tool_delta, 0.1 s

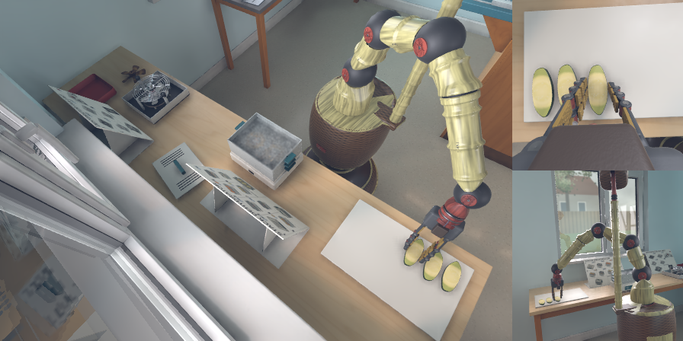R 432 1002 236, -27 91 -32, -76 0 65, 44. Base. Camera 1780, -10 86 50, 99 11 0

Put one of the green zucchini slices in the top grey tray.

R515508469499500500498 B500500500
